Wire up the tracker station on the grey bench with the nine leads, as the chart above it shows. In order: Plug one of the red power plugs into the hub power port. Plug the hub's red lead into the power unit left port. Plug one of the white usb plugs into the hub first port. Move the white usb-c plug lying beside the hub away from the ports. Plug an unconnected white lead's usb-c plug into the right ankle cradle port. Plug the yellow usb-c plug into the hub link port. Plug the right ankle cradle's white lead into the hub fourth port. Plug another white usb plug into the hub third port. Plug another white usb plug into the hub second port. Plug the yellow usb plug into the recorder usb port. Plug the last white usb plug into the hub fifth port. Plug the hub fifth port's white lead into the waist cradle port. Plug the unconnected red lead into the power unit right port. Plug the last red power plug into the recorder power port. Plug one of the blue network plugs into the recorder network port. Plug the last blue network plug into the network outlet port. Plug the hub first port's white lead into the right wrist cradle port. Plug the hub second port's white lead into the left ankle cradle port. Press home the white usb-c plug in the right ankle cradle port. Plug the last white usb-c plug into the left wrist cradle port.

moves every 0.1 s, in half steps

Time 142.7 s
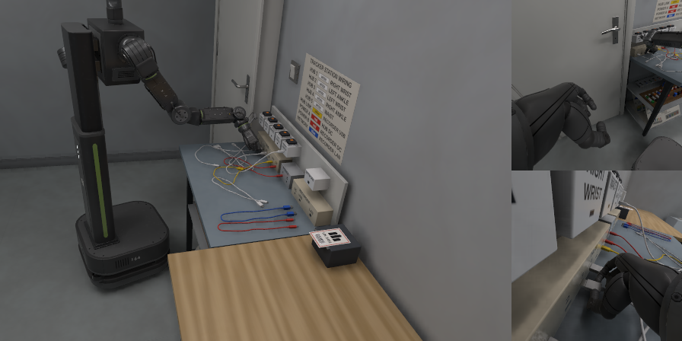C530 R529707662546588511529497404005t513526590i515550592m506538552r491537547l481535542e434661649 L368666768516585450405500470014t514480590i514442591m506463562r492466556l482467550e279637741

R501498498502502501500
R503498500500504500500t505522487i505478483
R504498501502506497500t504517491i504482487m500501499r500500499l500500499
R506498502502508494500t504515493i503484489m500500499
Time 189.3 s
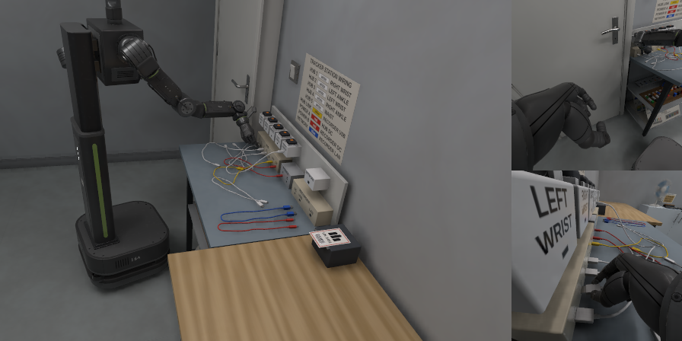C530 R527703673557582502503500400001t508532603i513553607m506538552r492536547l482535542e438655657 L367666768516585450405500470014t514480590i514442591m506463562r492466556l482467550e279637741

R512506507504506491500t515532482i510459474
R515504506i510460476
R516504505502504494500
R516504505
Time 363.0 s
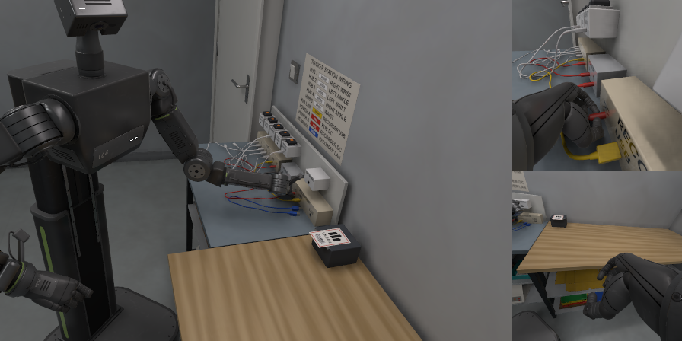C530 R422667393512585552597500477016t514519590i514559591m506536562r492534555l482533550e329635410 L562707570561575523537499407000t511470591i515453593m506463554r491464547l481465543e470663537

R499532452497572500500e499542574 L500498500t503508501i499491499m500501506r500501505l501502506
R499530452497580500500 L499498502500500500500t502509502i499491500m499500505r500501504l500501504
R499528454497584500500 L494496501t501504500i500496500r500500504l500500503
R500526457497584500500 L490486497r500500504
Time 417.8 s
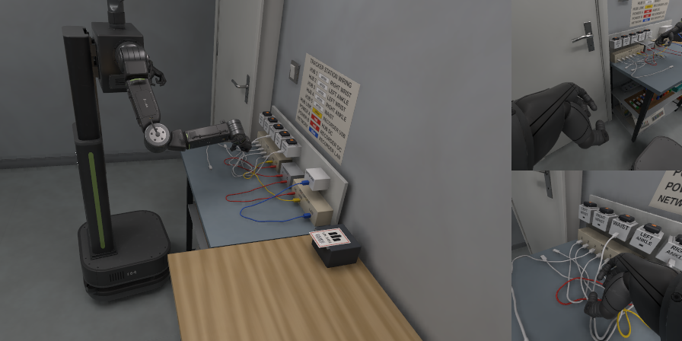C530 R502685620470588538579500562014t514521591i514558591m505536563r492533556l482533550e428652563 L389666747508585448401500484010t514477590i514444591m505464562r491466556l482467550e297635734

B516568479
B515564479
B514560481
B513555483
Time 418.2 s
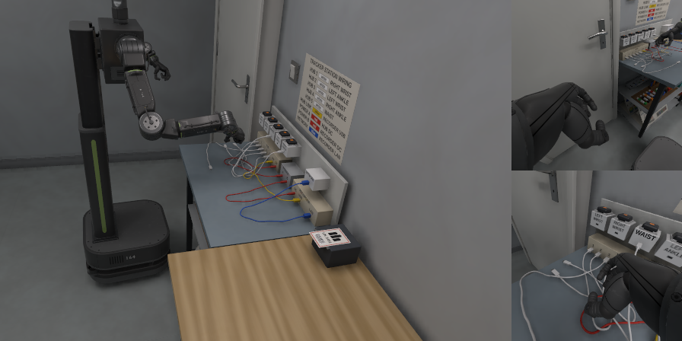C530 R495685640473588540582500557014t514521591i514558591m505536563r492533556l482533550e418652586 L390666773505585447401500490010t514477590i514444591m505464562r491466556l482467550e297635765

B512549485
B510542486
B508535489
B506526492
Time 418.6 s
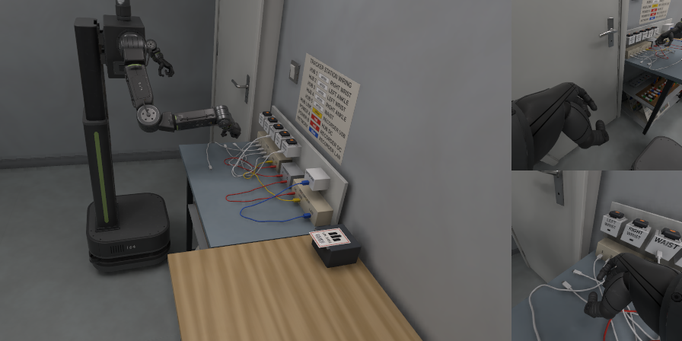C530 R491686652474588540584500554014t514521591i514558591m505536563r492533556l482533550e412652603 L392666789503585447400500494010t514477590i514444591m505464562r491466556l482467550e298635786

B504518495
hold
hold
hold
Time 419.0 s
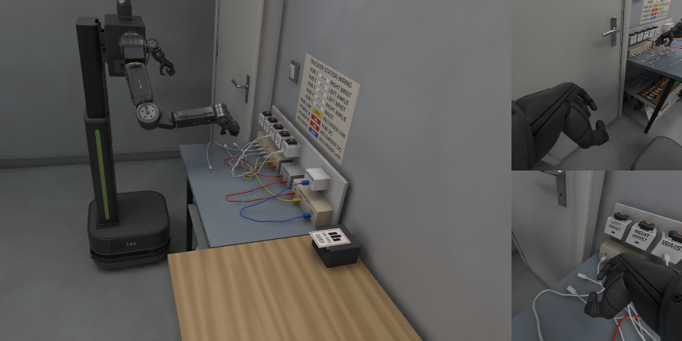C530 R490685656475588541585500553014t514521591i514558591m505536563r492533556l482533550e410652607 L392666794503585447400500495010t514477590i514444591m505464562r491466556l482467550e298635791

hold
hold
hold
R500508517
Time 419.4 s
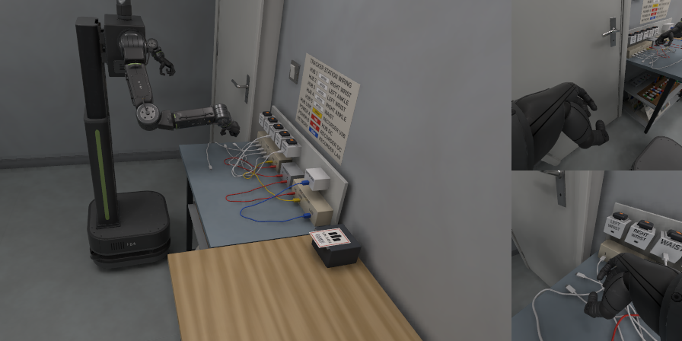C530 R490686656475588541585500553014t514521591i514558591m505536563r492533556l482533550e410652607 L392666794503585447400500495010t514477590i514444591m505464562r491466556l482467550e298635791

R502520534
R519538562
R539550582500502500500
R566556585
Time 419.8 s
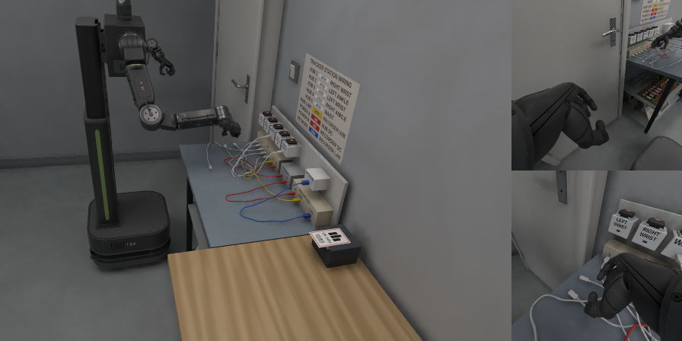C530 R492690663474587541585500553014t514521591i514558591m505536563r492533556l482533550e413655612 L392666794503585447400500495010t514477590i514444591m505464562r491466556l482467550e298635791

R588554576
R586544555
R572530537
R546516519
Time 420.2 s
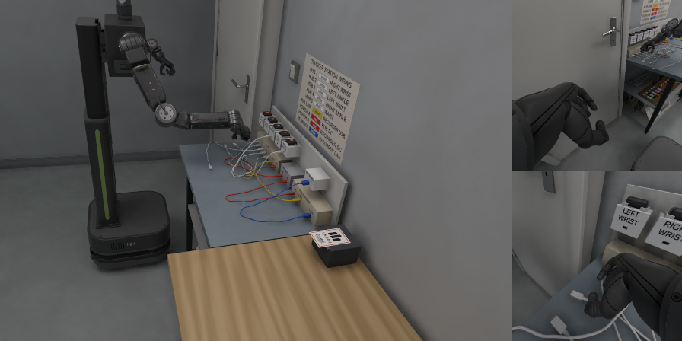C530 R504697672474587541585501552014t514521591i514558591m505536563r492533556l482533550e425655624 L392666794503585447400500495010t514477590i514444591m505464562r491466556l482467550e298635791

hold
hold
hold
R500500500
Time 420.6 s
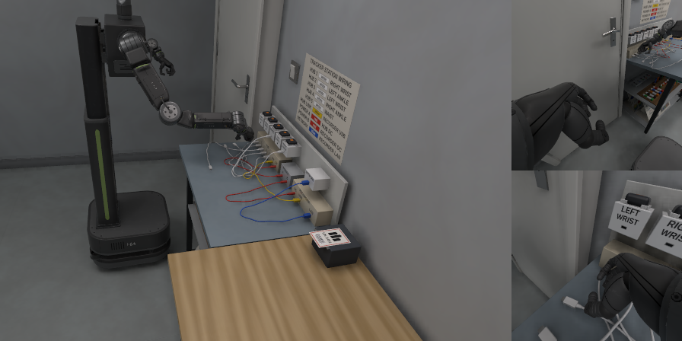C530 R508699674475588541585500552014t514521591i514558591m505536563r492533556l482533550e428655627 L392666794503585447400500495010t514477590i514444591m505464562r491466556l482467550e298635791

hold
R497502500
R486508505
R471520508498502499500
R456540515
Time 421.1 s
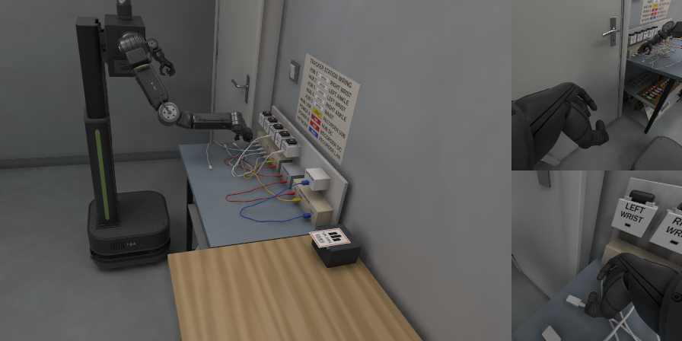C530 R506701675475588541586500552014t514521591i514558591m505536563r492533556l482533550e427656627 L392666794503585447400500495010t514477590i514444591m505464562r491466556l482467550e298635791

R450556517500504497500
R458558516
R473552510
R486536505
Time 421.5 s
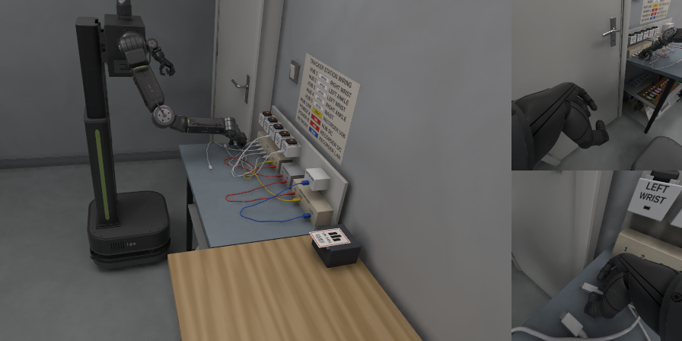C530 R500709677477588541586499550014t514521591i514558591m505536563r492533556l482533550e421659627 L392666794503585447400500495010t514477590i514444591m505464562r491466556l482467550e298635791

R493524502
hold
hold
hold
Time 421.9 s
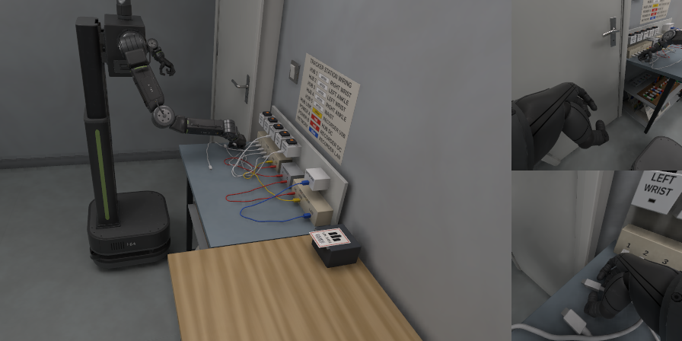C530 R500711678477588541586499550013t514522590i514558591m505536563r492533556l482533550e420660628 L392666794503585447400500495010t514477590i514444591m505464562r491466556l482467550e298635791

Rt500504500i500495500
hold
Rt501504500i501495500
Ri500495500
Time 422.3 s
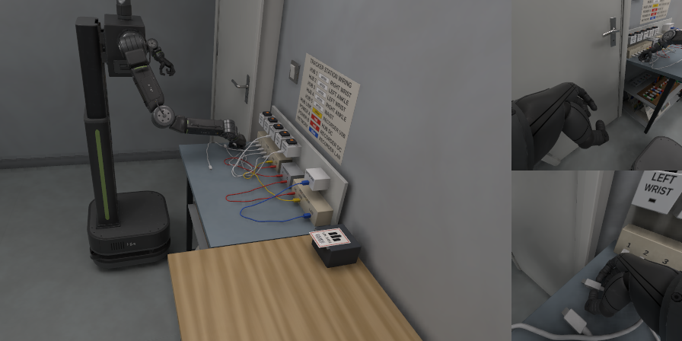C530 R500711678477588541586499550007t515525590i515553592m505536563r492533556l482533550e420660628 L392666794503585447400500495010t514477590i514444591m505464562r491466556l482467550e298635791

Ri501495500
Rt500502500i501495500
Rt499502500i500495500
Rt500499500i500499500
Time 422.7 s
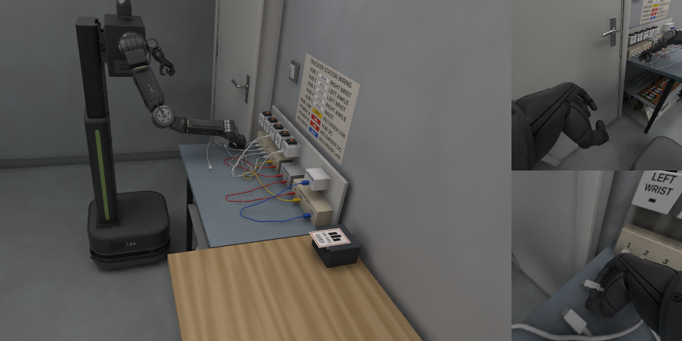C530 R500711678477588541586499550004t515526590i515548592m505536563r492533556l482533550e420660628 L392666794503585447400500495010t514477590i514444591m505464562r491466556l482467550e298635791

Rt500504498i501495497m500500499r500501499
Rt501510496i502491495m500500497r500500497l501500498
Rt501513494i502489493
Rt500508497i501492496m500500497r500500498
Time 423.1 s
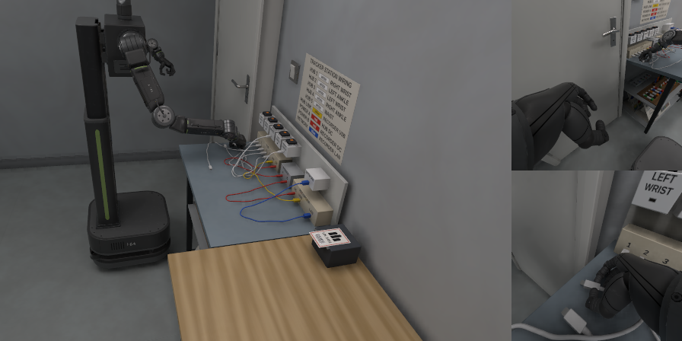C530 R500712678477588541586499550002t515527590i517548592m505536560r492533553l482533548e420660628 L392666794503585447400500495010t514477590i514444591m505464562r491466556l482467550e298635791

Rt500505498i500494497m500500497r500500498l501500498
Rr500500498
Rt500506498i501493497m500500497r500500498l500500498
Ri501494497r500500498l500500498
Rm500500497r500500498
Rr500500498l500501498
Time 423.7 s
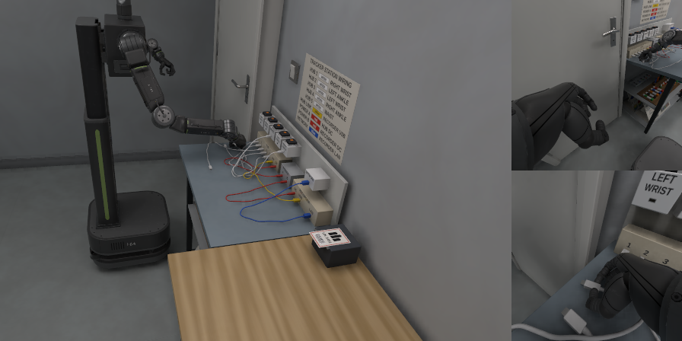C530 R500711678477588541586499550003t515527590i516548592m506536555r492533550l482533545e420660628 L392666794503585447400500495010t514477590i514444591m505464562r491466556l482467550e298635791

Rm500501498r500501498
hold
Rm500501499l500501499
Ri501493497r500501499
Ri501494497
Rl500501500
Rt500507497i501492496r499501499
Rt500506498i501493497
